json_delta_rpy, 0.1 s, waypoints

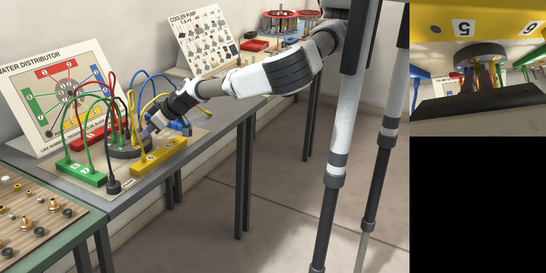R 635 415 57, 62 35 -70, -49 87 0, 12. Base. Camera -304 1047 641, 64 -61 -47, -70 -72 -2

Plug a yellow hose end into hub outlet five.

{"arm": {"position": {"x": 0.6, "y": 0.6, "z": -9.1}, "rotation": {"roll": -0.2, "pitch": 0.5, "yaw": 0.1}, "grip": 0.00}, "base": {"forward": -0.2, "left": 0.1, "turn_left": 0.0}}
